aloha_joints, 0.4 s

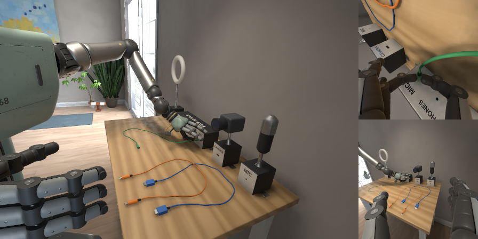R joints -15 37 46 139 -65 24 155, 420 -233 274, 57 82 -7, 83 -56 4, 126, tips 0 -75 145, 23 74 147, 0 74 147, -23 74 147. L joints -59 117 17 113 8 -21 71, 618 341 41, 77 -22 -60, -35 64 -69, 5, tips 0 14 129, 23 -78 145, 0 -9 131, -23 -78 145. Torso joints 657. Base. Camera 581 -414 426, -6 93 -35, 99 9 6
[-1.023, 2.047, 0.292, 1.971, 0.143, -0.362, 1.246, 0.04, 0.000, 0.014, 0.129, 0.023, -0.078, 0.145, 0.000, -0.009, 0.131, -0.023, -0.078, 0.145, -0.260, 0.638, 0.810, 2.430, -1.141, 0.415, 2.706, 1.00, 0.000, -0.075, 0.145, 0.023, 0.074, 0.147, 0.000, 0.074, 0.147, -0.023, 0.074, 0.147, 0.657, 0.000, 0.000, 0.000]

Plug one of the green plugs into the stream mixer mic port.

[-1.029, 2.053, 0.298, 1.951, 0.144, -0.352, 1.254, 0.00, 0.000, -0.009, 0.110, 0.023, -0.077, 0.145, 0.000, 0.025, 0.098, -0.023, -0.078, 0.145, -0.259, 0.639, 0.807, 2.429, -1.140, 0.412, 2.706, 1.00, 0.000, -0.075, 0.145, 0.023, 0.074, 0.147, 0.000, 0.074, 0.147, -0.023, 0.074, 0.147, 0.657, 0.000, 0.000, 0.000]
